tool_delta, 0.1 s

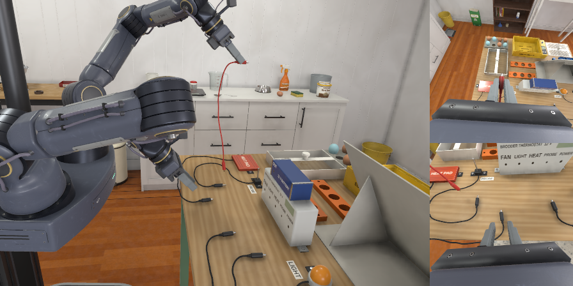R -45 455 800, 63 76 16, 25 0 -97, 26. L 86 102 997, 68 72 12, 17 0 -98, 11. Base. Camera 524, 2 37 93, 100 -6 0

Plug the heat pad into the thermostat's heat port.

R500500500 L500500500500500500490 B500500500
